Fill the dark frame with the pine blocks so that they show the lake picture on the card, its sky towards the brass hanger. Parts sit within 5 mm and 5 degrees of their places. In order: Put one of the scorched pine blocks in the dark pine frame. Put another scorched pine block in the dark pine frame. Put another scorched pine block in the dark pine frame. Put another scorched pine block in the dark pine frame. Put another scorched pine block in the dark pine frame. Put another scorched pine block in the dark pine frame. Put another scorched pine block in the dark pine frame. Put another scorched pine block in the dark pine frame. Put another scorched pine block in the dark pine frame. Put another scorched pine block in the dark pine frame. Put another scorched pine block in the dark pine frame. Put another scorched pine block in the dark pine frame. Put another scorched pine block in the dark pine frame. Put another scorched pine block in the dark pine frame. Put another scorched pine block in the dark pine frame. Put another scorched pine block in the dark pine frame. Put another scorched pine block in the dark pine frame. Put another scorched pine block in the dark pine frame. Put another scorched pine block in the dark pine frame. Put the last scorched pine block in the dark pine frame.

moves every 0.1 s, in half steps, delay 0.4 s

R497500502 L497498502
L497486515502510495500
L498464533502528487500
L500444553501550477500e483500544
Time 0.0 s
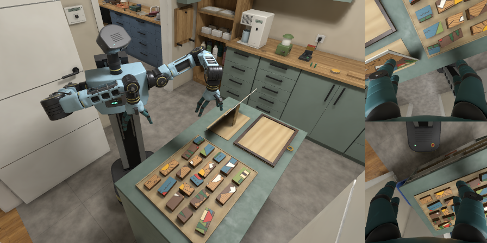C542 R448668435500600500591500540112t519434631i519566631m481566631r481434631e376625410 L541667464500600500409500459112t519566631i519434631m481434631r481566631e527624539

R497498502 L499430567501568469500e468486561
L500430578498578464500e460494580
L499438585496582461500e456516593
L501454589492584461500e444534609
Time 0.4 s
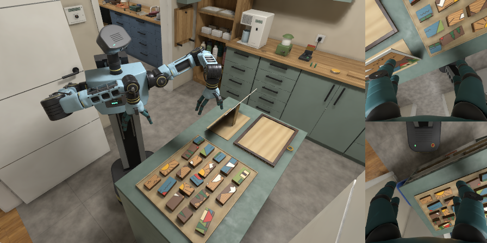C542 R448668435500600500591500540112t519434631i519566631m481566631r481434631e376625410 L541664467503600500406503466112t519566631i519434631m481434631r481566631e527624540

L504472594488586463500e422544623
L505492600485586465500
L505510607480586468500
L504522605478578473500e383608611
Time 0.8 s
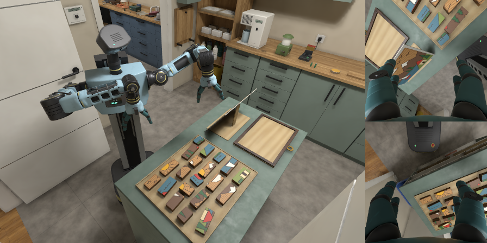C542 R448668435500600500591500540112t519434631i519566631m481566631r481434631e376625410 L542654478521597493403522506112t519566631i519434631m481434631r481566631e522625552

L502530595479566479500e407630579
L501528568485548485500e444612543
L501520538
hold
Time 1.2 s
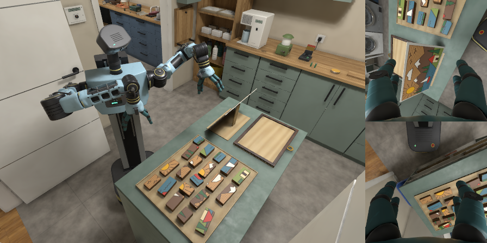C542 R448668435500600500591500540112t519434631i519566631m481566631r481434631e376625410 L543652493532591472421542545112t519566631i519434631m481434631r481566631e508633572

hold
hold
L497498502500500500500
L497498502
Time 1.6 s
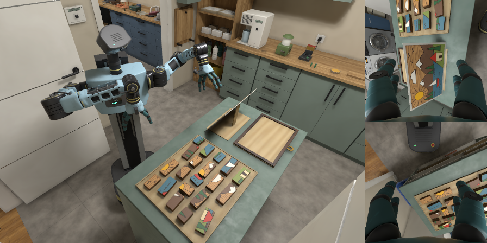C542 R448668435500600500591500540112t519434631i519566631m481566631r481434631e377626410 L544656503530585456438552559112t519566631i519434631m481434631r481566631e495650582

hold
R498494501e500492500 L497492502e502494499
R497480499e500480500 L496478500e502480499
R496460500e500462500 L496460500e503464498
R497444502e501448502 L497444502e503448498
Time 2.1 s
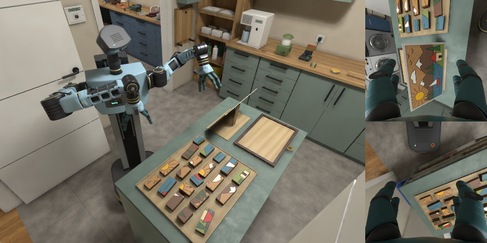C542 R448668435500600500591500540112t519434631i519566631m481566631r481434631e377626410 L544657503529585456439552560112t519566631i519434631m481434631r481566631e495651582

R497434502e501442502 L497434502e505442497
R497436502e503442501 L497436502e503442498
R498448501e502446499 L497448502e498444501
Re501462497 Le495462503
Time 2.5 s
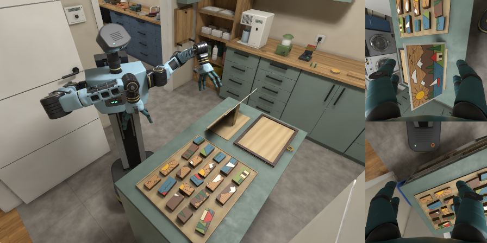C542 R448665435500600500591500540112t519434631i519566631m481566631r481434631e376623410 L544654503529585456439552560112t519566631i519434631m481434631r481566631e495649582

hold
hold
hold
hold
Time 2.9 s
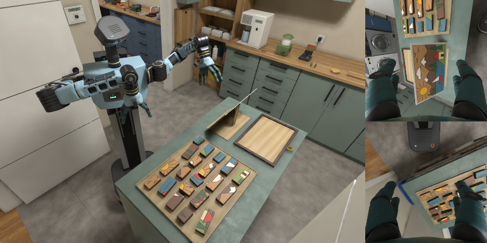C542 R448655435500600500591500540112t519434631i519566631m481566631r481434631e377614410 L544645503529585456439552560112t519566631i519434631m481434631r481566631e495640582

hold
B498502496
B495506488
B491511478
B487516469
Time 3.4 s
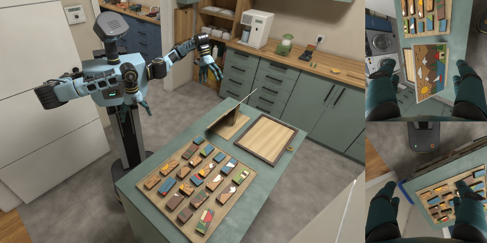C542 R448654435500600500591500540112t519434631i519566631m481566631r481434631e377612410 L544643503529585456439552560112t519566631i519434631m481434631r481566631e495638582

R498498505 L500498504 B483520460
B480524451
B478528444
B475532437
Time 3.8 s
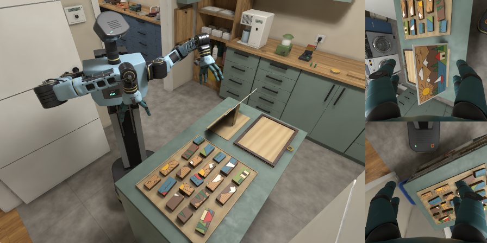C542 R446654436500600500593500538112t519434631i519566631m481566631r481434631e375612414 L544643501528585455441552562112t519566631i519434631m481434631r481566631e498638582

B473535431
B471538425
B469541420
B468543416
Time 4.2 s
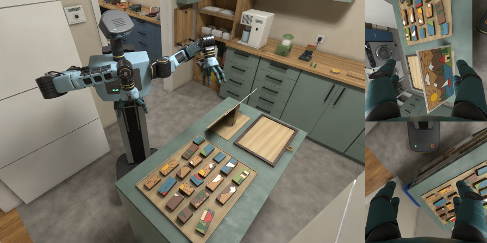C542 R442654443500600500597500525112t519434631i519566631m481566631r481434631e368612429 L548643494522585452449552569112t519566631i519434631m481434631r481566631e512638580

B467544414
L498500501 B466545413
B466545413
B467545413
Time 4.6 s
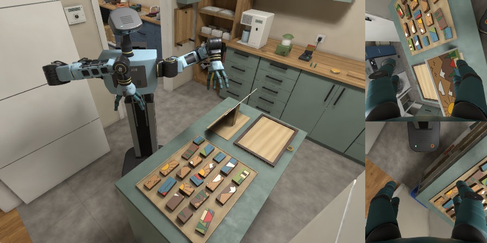C542 R437654453500600500600500504112t519434631i519566631m481566631r481434631e361612456 L551643482511585448465552578112t519566631i519434631m481434631r481566631e534638573

B467544414
B468543417
B469540421
B471538425
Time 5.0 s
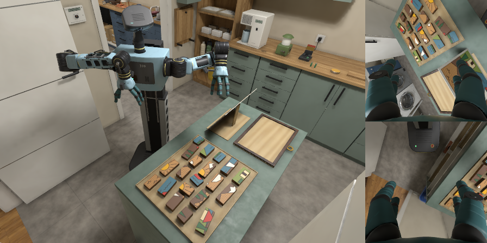C542 R434654467500600500598500480112t519434631i519566631m481566631r481434631e361612487 L551643466498585447485552584112t519566631i519434631m481434631r481566631e557638559

B473535430
B475532437
B478528444
B480524452
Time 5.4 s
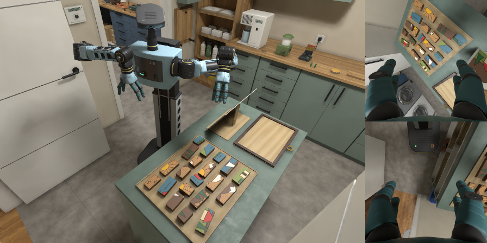C542 R434654480500600500590500457112t519434631i519566631m481566631r481434631e368612517 L548643452486585449505552585112t519566631i519434631m481434631r481566631e576638541

B484520460
B487515469
B491511478
B495506488
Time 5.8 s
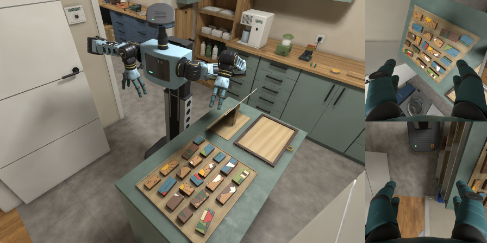C542 R436654490500600500581500442112t519434631i519566631m481566631r481434631e378612539 L543643442477585453520552583112t519566631i519434631m481434631r481566631e587638524

hold
hold
hold
hold
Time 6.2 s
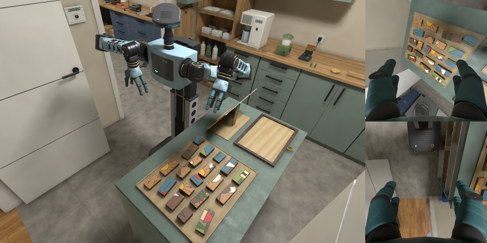C542 R438654495500600500575500434112t519434631i519566631m481566631r481434631e385612549 L540643437472585455528552581112t519566631i519434631m481434631r481566631e591638514

hold
L486512499500498500500t500495500i500505500m500505500r500495500e499508487
L464528493502496499500t500488500i500512500m500512500r500488500e499510469
L428554481505486497500t500488500i500512500m500512500r500488500e498494444
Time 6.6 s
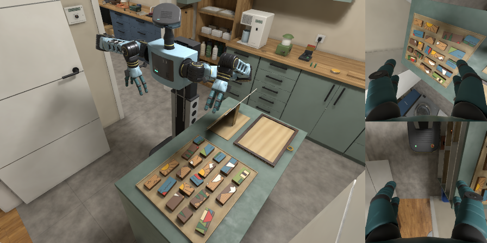C542 R437654495500600500575500434112t519434631i519566631m481566631r481434631e385612550 L539643436472585455529552580112t519566631i519434631m481434631r481566631e591638514

L399574471510472494500t500489500i500511500m500511500r500489500e492466415
L377592463517458493500t500489500i500511500m500511500r500489500e480444378
L363604460521448493500t500489500i500511500m500511500r500489500
L360610454526442493500t500489500i500511500m500511500r500489500
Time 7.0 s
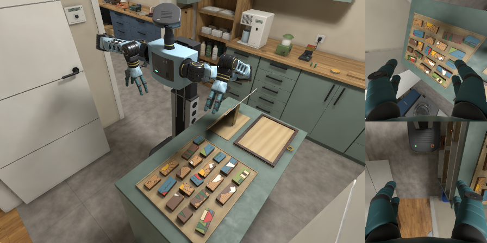C542 R438654495500600500575500434112t519434631i519566631m481566631r481434631e385612550 L538645436473585455528552581105t519560631i519439631m481439631r481561631e591639512

L360614445527436494500t500489500i500511500m500511500r500489500
L365616435529432498500t500491500i500511500m500511500r500489500
L370618426530428500500t500495500i500504500m500504500r500496500
L376618418531428501500t500497500i500505500m500505500r500495500
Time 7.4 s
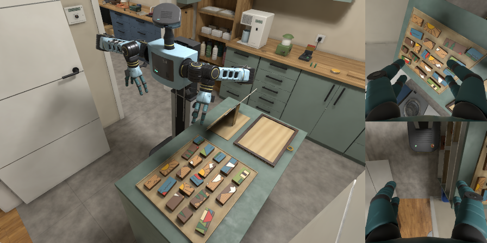C542 R438654495500600500575500434112t519434631i519566631m481566631r481434631e385612550 L521657430484590458514544589076t519545631i519453631m481453631r481547631e589632495

L381616413530428504500t500496499i500505499m500505499r500495499
L387616408527430508500t500491498i500514498m500514498r500486498
L391616403525432509500t500501500i500501500m500501500r500499500
L398614399522438511500t500503500
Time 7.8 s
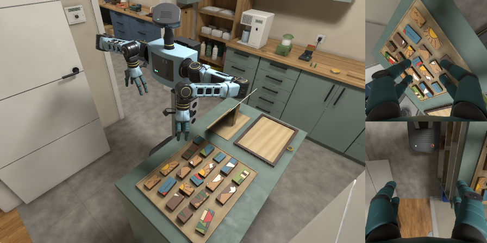C542 R438654495500600500575500434112t519434631i519566631m481566631r481434631e385611550 L501675420499596471483529594054t519534631i519464631m481464631r481536632e571634465

L404608402518446511500t500504501
L421592416512458509500
L439570436507468508500i500499500m500499500
L464544460
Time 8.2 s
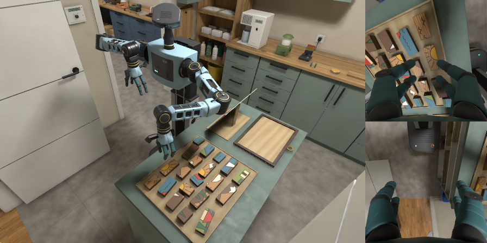C542 R438654495500600500575500434112t519434631i519566631m481566631r481434631e385611550 L483693405505599489448512584040t519528630i519472631m481472631r481528631e547645449

L482520480
hold
L500500500
hold
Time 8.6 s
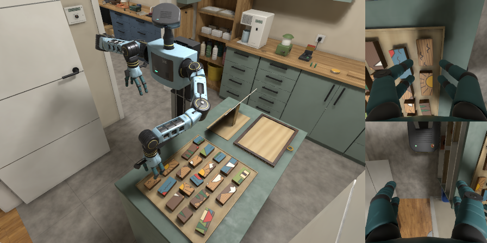C542 R438654495500600500575500434112t519434631i519566631m481566631r481434631e385611550 L469709391502600501428501569048t519532631i519468631m481468631r481532631e523652446

hold
hold
hold
L500496504
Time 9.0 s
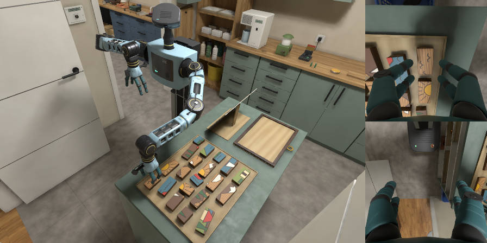C542 R438654495500600500575500434112t519434631i519566631m481566631r481434631e386611550 L467712388500600500425500566049t519532631i519468631m481468631r481532631e518652446

L501496506
hold
hold
hold
L503526505501496502500t500502500i500498500m500498500r500502500
